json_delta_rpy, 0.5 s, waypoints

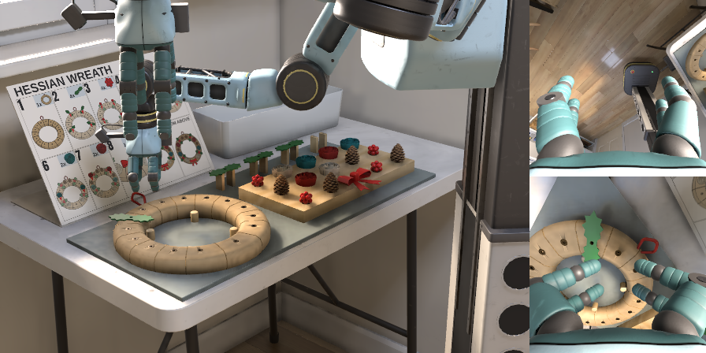R 499 -307 87, 1 0 -100, -1 -100 0, 37, tips 19 -27 111, 19 26 111, -19 27 111, -19 -26 111. L 428 307 442, 0 0 -100, 0 -100 0, 112, tips 19 66 131, 19 -66 131, -19 -66 131, -19 66 131. Base. Camera 341 1298 754, -4 -93 -37, -100 5 -1

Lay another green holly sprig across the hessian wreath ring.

{"right": {"position": {"x": -141.1, "y": -170.6, "z": -3.0}, "rotation": {"roll": 0.2, "pitch": 0.3, "yaw": 38.9}, "thumb": {"thumb_x": 0.0, "thumb_y": -0.1, "thumb_z": 0.1}, "index": {"index_x": 0.0, "index_y": 0.5, "index_z": 0.0}, "middle": {"middle_x": 0.0, "middle_y": -0.4, "middle_z": -0.7}, "ring": {"ring_x": 0.0, "ring_y": 0.5, "ring_z": -0.7}}, "left": {"position": {"x": -0.1, "y": -1.3, "z": 0.4}, "rotation": {"roll": 0.1, "pitch": 0.0, "yaw": 0.0}}}
